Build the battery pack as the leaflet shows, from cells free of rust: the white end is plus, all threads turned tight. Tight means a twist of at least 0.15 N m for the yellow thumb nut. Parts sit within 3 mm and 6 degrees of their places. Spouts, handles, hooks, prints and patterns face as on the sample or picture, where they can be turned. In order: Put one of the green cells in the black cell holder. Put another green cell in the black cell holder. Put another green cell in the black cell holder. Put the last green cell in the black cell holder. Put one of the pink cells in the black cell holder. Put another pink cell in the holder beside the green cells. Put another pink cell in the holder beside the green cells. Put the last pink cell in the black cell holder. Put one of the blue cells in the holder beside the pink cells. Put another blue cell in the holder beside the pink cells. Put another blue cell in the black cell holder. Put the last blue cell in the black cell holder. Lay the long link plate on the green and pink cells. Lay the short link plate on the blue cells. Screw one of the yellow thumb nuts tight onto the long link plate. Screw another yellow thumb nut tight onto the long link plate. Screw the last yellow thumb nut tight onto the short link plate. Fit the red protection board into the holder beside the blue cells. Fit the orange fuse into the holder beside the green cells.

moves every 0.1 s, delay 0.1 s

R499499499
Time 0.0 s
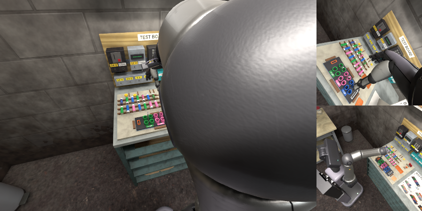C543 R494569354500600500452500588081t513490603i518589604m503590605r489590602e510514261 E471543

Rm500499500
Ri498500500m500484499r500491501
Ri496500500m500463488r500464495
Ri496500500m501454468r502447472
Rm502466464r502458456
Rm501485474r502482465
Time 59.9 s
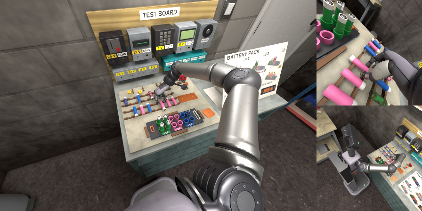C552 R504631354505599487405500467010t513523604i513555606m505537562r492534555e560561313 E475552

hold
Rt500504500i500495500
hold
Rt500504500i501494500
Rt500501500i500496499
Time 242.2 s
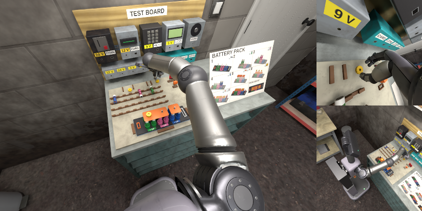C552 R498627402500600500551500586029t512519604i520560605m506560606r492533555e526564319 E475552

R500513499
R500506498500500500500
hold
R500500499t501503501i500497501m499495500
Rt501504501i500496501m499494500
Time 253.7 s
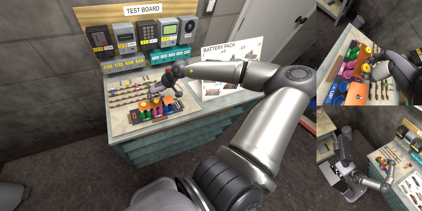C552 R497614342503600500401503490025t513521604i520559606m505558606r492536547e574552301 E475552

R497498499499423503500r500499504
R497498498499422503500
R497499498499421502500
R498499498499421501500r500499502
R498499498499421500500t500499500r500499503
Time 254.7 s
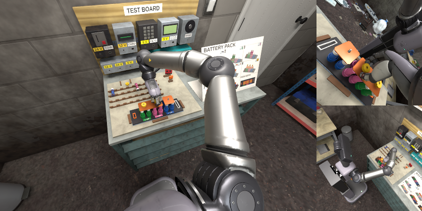C552 R497614341499600500547501412027t512520604i520560606m505560606r492534555e540554316 E475552

R500498498500422499500e477459481
R501498498500423499500
R502498499499423499500
R501499499499422499500
R500499499499422499500
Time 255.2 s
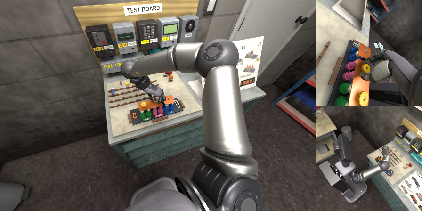C552 R497613342500600500600500494027t512520604i520560606m506559605r492534555e533541311 E475552

R500499499500422500500
R499499498500422500500
R499499498500422500500
R499499498500422500500
R499499498500422500500e573523483
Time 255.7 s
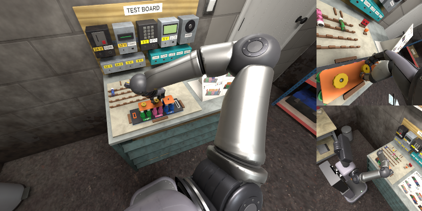C552 R497613342500600499556501583027t513519604i520560606m506559605r492534555e548537306 E475552

R499499499500422500500
R499499499501423500500
R499498499501426501500
R499498499502433501500t500505500i500494499m500496500
R498498500502452501500
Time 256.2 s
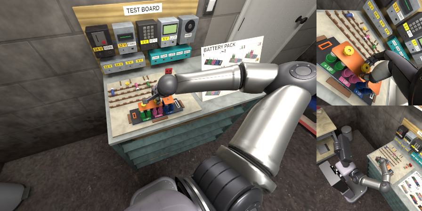C552 R497613341501600498460502592027t513520604i520559606m506559605r492534555e574548299 E475552

R498499501502471501500i500495500m500496500
Rt500504500i500501500m500496500
R499499500t500503499i499500500m499500500
Rt500507498i499498499m500499499r500500498
Rm500499499
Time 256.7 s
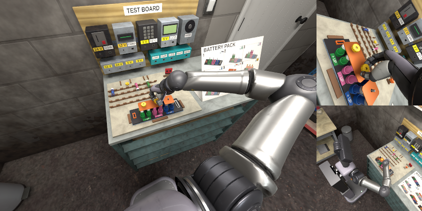C552 R497613342500600500432500573020t513523605i520556605m505554605r492534555e581554296 E475552

Rr500500498
Ri500497500m500498500r500500498
R499499500500504500500t500508498m500497499r500500498e501503501
R499500500500522499500r500500498e495497505
R499500500500541499500r500500498
R499499500500559499500t500509498i499496499m500497499r500500498
R499499500501569500500r500500498
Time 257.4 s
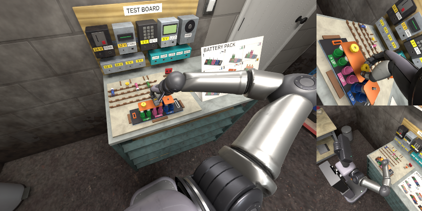C552 R497613341501600499444501583018t513524604i520555605m506554605r492534551e579553297 E475552

R499499500502575500500t501508498r500500498
R499499500502577500500
R499499500502578500500
R499499500502578499500r500501499
R499499499502578499500
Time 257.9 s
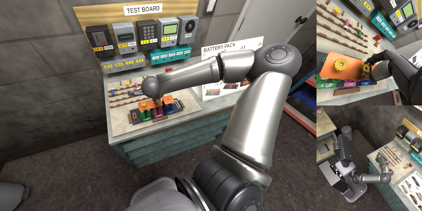C552 R497613342500600498535501594018t512523604i520554605m506553605r492534548e558540305 E475552

R499500499501578499500
R499500499501579499500
R499500499501579500500t503510498i500498499r499501499
R499499499500579500500
R499499500500578500500
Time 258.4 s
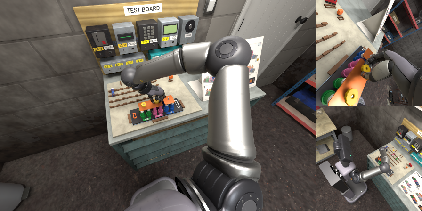C552 R497613341500600500598500518018t511523604i520553605m506553605r492535547e537540310 E475552

R499499500500578500500
R499500500500578500500
R500500500500579500500
R500500500500579500500
R500499500500578500500
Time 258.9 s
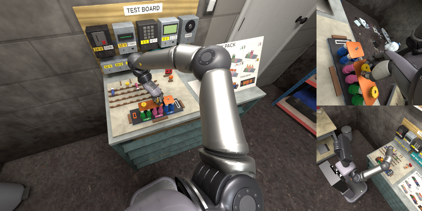C552 R497613341500600500566500425017t512524604i520555605m506554605r491536547e533546313 E475552

R500500500500578500500e546512500
R500500500500578500500e562521498
R500499500500578500500e571523492
R500499500500579500500
R500499500500579500500
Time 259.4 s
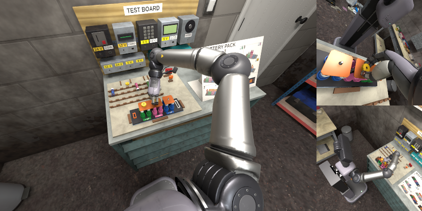C552 R497613342501600501469501405017t512525604i520555605m506554605r491536547e550552313 E475552

R500499500500579500500t502507498i499495499m499495499
R500499500500578501500
R499499499501577501500
R498499499501575502500t502506499m500496499
R499499499501560502500t500502499i499497499m500498499e513468470
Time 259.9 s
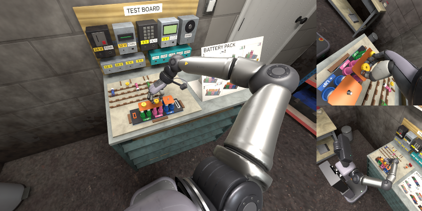C552 R497613342503600500402502478017t513525604i520556605m505555605r491536547e572552303 E475552

R499499499501538503500t499500500i500501500m500501500
R499499499500503502500t499499500i500502500m500503500
R499500500500469500500t500498500i500504500m500504500
R499500500500444500500
R499500500499430500500t500499500i500502500m500502500
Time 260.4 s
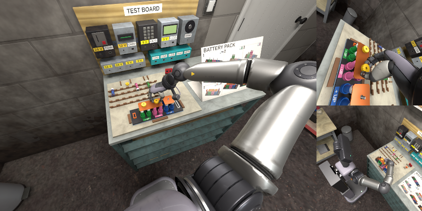C552 R497614342501600500402501518022t513522604i520557605m505557605r491536547e576547297 E475552

R498499499499424501500t500498500m500501500r500499502
R497498498499422502500r500499504
R497498498499421502500r500499504
R498498498498422502500t500499500r501499505
R498499498498422501500t500499500r501499504
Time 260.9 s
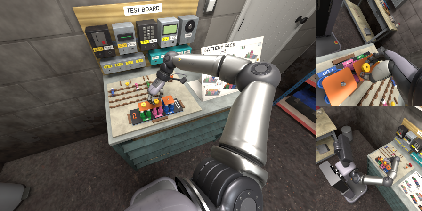C552 R497614342502600501429502430026t513521604i520560605m505559605r491535550e562554310 E475552

R498499498498422500500r500499504
R499499498499422500500
R499499498499422500500
R499499498499422500500e465489500
R499498498499422500500e467474492
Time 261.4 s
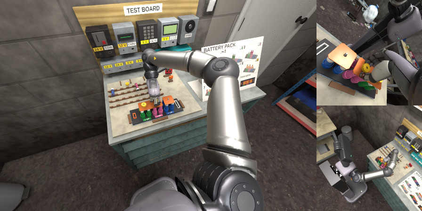C552 R497614341500600500533500406027t513520604i520560605m505559605r491534555e539554316 E475552

R499498498499422499500e471462484
R500498498500422499500e479457479
R501498499500422499500
R502499499499422499500
R501499499499422499500
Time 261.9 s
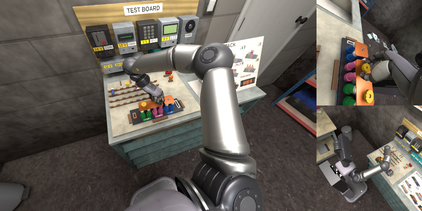C552 R497613341500600501596500470027t513520604i520560605m505559605r491534555e533543311 E475552

R501499499499422499500
R500498499499422500500
R499498498500422500500
R499499498500422500500
R499499498500422500500
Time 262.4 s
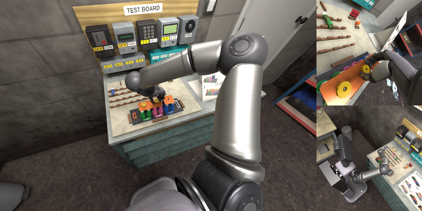C552 R498613342500600499574500567027t513519604i520560605m505559605r491534555e545536306 E475552

R499499498500422500500e574527483
R499499498500422500500
R499499499501424500500
R499499499501427500500
R498499500502438501500t500505500i500495500m500495500
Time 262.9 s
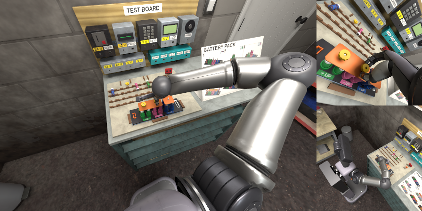C552 R497613341500600498481502598027t513519604i520560605m505559605r491534555e571545299 E475552

R498499500502458501500
R498499501502477501500i500495500m500495500
R499499500501490500500m500496500
Rt500504499m500499499
Rt500508498i499497499m500498499r500500498
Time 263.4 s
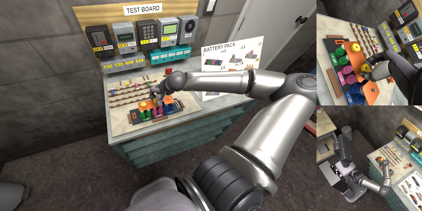C552 R497613342500600500432500573019t513522605i520555606m505554605r491534555e580553296 E475552

Rt500509498
Rt500509498i499496499m500496499r500500497
R499499500
Rr500500498
Rr500500498
R499499500m500497499r500500498
hold
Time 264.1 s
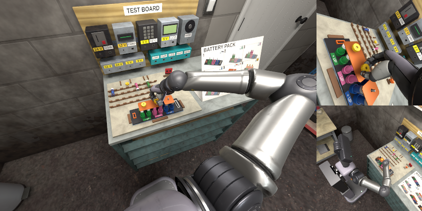C552 R497613342500600500431500573018t513524604i520555605m505553605r491534550e581554296 E475552

Rr500501498
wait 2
R499499500500520500500t499508498r500501498e495498504
R499499500500540500500
R499498500500559500500
R499498500501569500500
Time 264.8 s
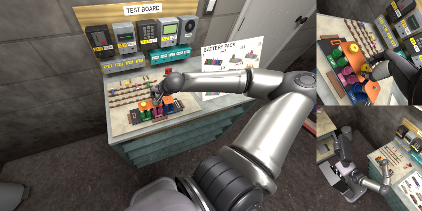C552 R497613341501600499449501586018t512524604i520555605m505554605r491535547e579553297 E475552

R499498500502575500500e440463521
R499498500502577500500t501507498r500501500
R499498500502578500500t502509498
R499499500502578500500
R498499499502578500500
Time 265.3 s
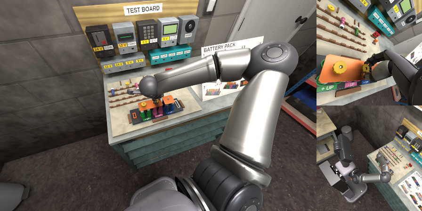C552 R497613342500600499552501586018t511522605i520553605m505553605r491536547e553539306 E475552

R498499499501579499500
R498499499500579499500
R498498499500579500500
R498498499500578500500t504510498
R499498500500578500500
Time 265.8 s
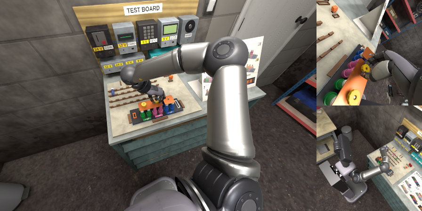C552 R497613341500600500600500499018t511524604i520554605m505554605r491536547e535541311 E475552

R499499500500578500500
R499499500500579500500
R499499500500579500500e512518509
R500499501500579500500
R500498501500578500500
